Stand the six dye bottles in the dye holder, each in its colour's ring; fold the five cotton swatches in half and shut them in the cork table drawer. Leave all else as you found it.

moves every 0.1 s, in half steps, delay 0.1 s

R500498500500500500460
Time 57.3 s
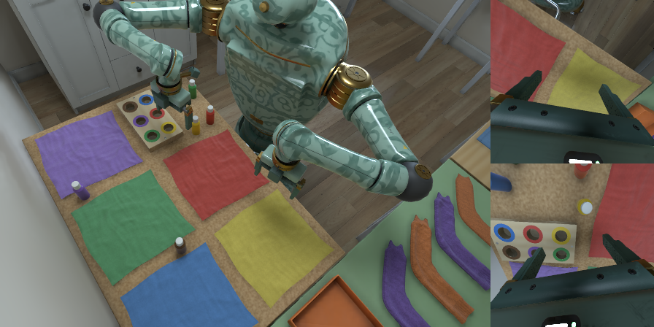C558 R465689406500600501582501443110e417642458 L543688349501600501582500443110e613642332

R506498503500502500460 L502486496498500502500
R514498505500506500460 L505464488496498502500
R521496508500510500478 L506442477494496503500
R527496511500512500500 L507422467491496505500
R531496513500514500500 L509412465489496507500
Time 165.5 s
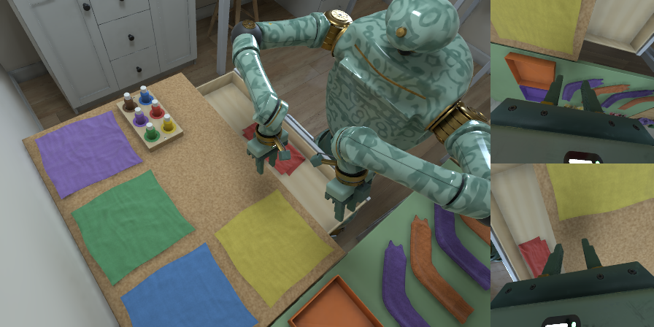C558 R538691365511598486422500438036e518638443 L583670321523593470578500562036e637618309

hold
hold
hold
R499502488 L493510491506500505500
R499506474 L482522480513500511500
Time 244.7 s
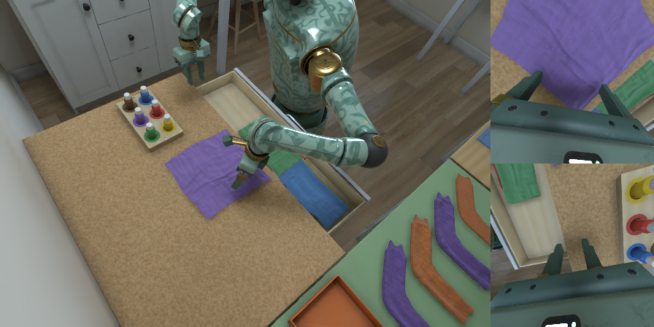C558 R479690449511598486422500437036e473643528 L521704366482598507542501591110e603658364

L502496480498534498500
L504498480498534498500
L504498478498534498500
L504496480500532498500
L504496484500526498500
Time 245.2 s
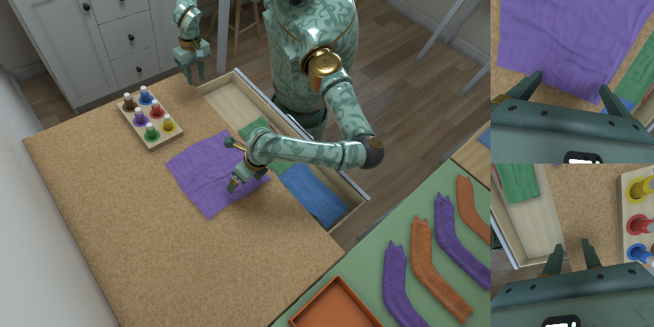C558 R479690449511598486422500437036e473643528 L522704361486598512567501574110e601659363

L501496488498520500500
L501498492498514500500
L503498494500508500500
hold
hold
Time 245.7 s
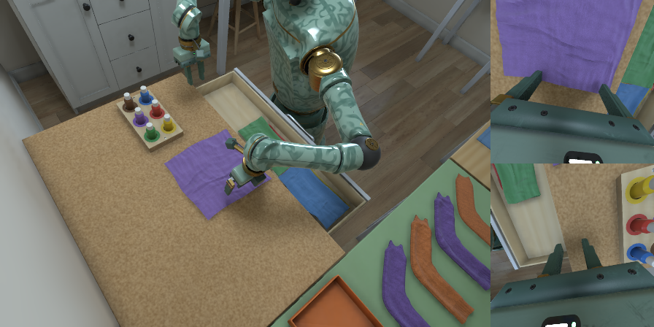C558 R479690449511598486422500437036e473643528 L522703358489598514579500561110e599660363

hold
R502500500 L500502500
R502502500e502498500 Le498494500
Re506492501 Le500486502
Re510488501 Le502478502
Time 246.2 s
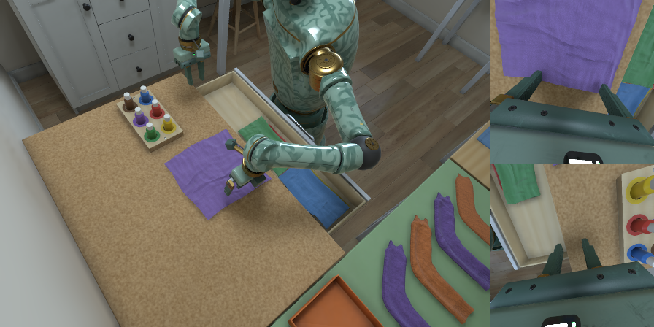C558 R479690449511598486422500437036e473643528 L522704358489598514579500561110e599659363

Re512488501 L502500502e500474502
Re514486501 Le500472502
Re514484499 Le500472504
R500500500e514484499 Le500474502
Re512486499 L500498502e500478502
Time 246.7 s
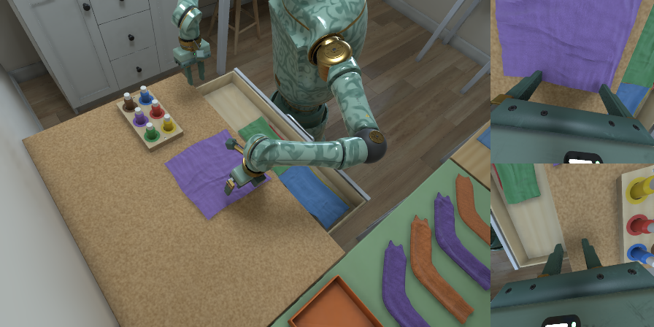C558 R479690449511598486422500437036e477639528 L522704358489598514579500562110e599652363

R500498500e508488501 Le500482502
Re506492501 L502496500e500488502
Le500492500
L500498500
hold
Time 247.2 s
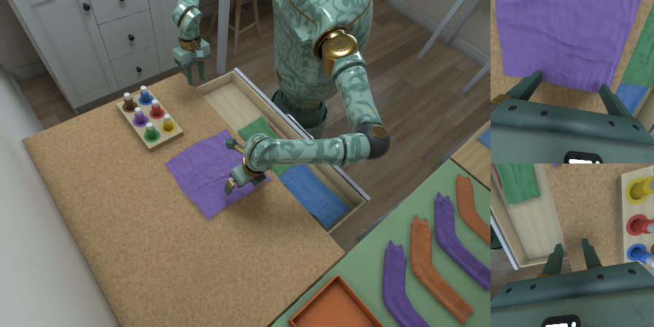C558 R479690449511598486422500437036e479636528 L522703358489598514579500562110e599648364

hold
R502496502
hold
R498498504 L498498504 B500501501
R495498510 L491498507 B499502503
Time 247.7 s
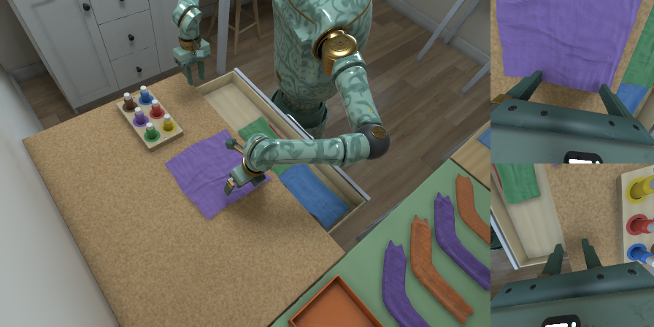C558 R479690449511598486422500437036e479636528 L522703358489598514579500562110e599648364

R490498515500502500500 L483498512500502500500 B498503505
R486498521500504500500 L478498516500504500500 B497504507
R481498526500504500500 L472498519500504500500 B496506509
R479498530500504500500 L463500525500504500500 B496507511
R476498536500506500500 L459500528500506500500 B495509513
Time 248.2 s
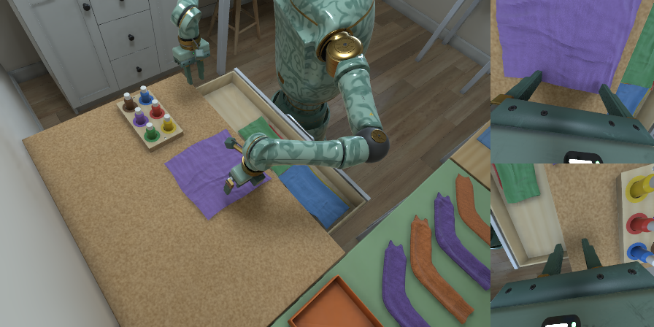C558 R479689450511598486422500437036e478636529 L522703358489598514579500562110e599650361

R472500541500506500500 L453498532500506500500 B494510515
R469500545500506500500 L448498535500506502500 B494510516
R467498549502508500500 L444498539500508502500 B493511518
R463498553502508500500 L440498542500508500500 B492512519
R465498553500508500500 L440498540500508500500 B492512520
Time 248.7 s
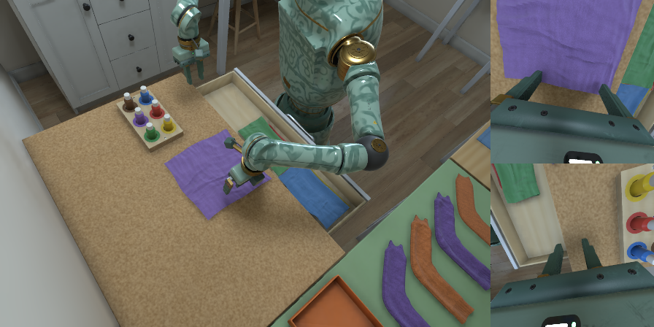C558 R479690450511598486422500438036e479636529 L521703358489598514579500561110e600653358

R460498556500508500500 L435498546500508500500 B492513521
R460500558500508500500 L433498546500508502500 B492514521
R460498558500508500500 L431498546500508502500 B492514521
R460498558500508500500 L433498546500508500500 B492514522
R458500560502510500500 L433498548500510500500 B492514522
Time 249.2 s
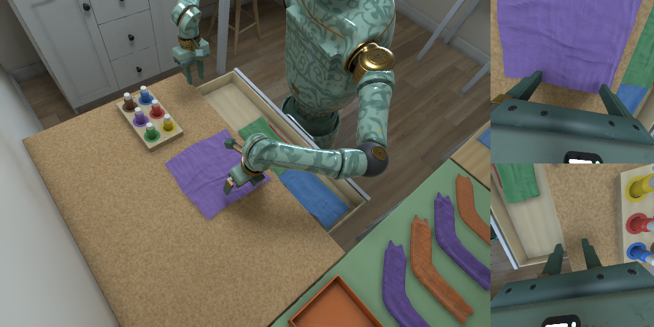C558 R479689450511598486422500437036e481636529 L521703358489598514579500561110e600655355

R460500558502510500500 L433498548500510502500 B491513521
R462498557500508502500 L433498546500508502500 B492513521
R462498557500508502500 L435498544498508500500e433506528 B492513520
R463498553500508500500 L440498540498508500500 B492512519
R465498549500508500500 L444500539500506502500 B493511518
